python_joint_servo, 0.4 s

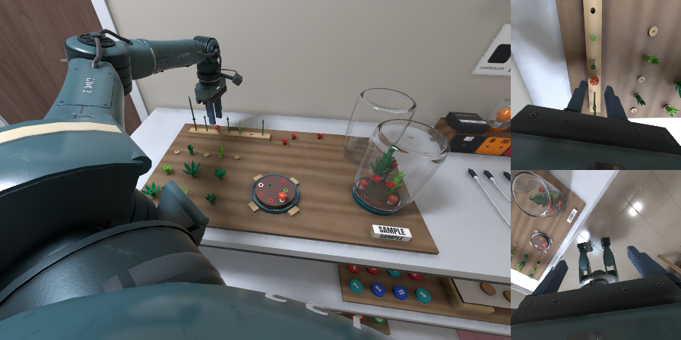R joints 154 13 -126 73 -28 100 -136, 408 -84 1273, 0 0 -100, 0 -100 0, 110. L joints 106 72 -121 56 -77 80 -83, 437 629 908, 0 -1 -100, -90 -43 0, 34. Torso joints 366. Base. Head 47 44. Camera 86 60 1298, 49 52 -70, 73 -69 0
right.servo_j([2.695, 0.226, -2.194, 1.272, -0.497, 1.747, -2.365])
right.gripper.move(0.110)
left.servo_j([1.854, 1.254, -2.108, 0.977, -1.340, 1.400, -1.450])
left.gripper.move(0.034)
torso.move(0.366)
base.move(0.000, 0.000, 0.000)
head.move(0.816, 0.770)

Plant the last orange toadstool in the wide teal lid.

left.servo_j([1.825, 1.248, -2.109, 0.971, -1.333, 1.371, -1.449])
